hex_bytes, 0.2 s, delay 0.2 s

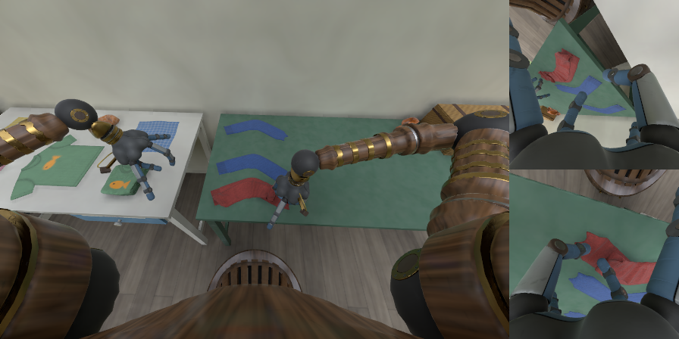R 139 693 307, -4 100 3, -84 -5 54, 25, tips 0 -23 178, 146 0 157, 0 22 178, -146 0 157. L -363 558 393, 43 90 4, -90 43 -8, 51, tips 0 35 179, 146 0 157, 0 -35 179, -146 0 158. Base. Head 0 56. Camera 1547, 0 83 56, 100 0 0

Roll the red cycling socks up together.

8057E689781780F800E6080080C80A8048007F980081F8177FF7F37F7800800800800800800BD7800800800800800800800800800800800800800800800800800
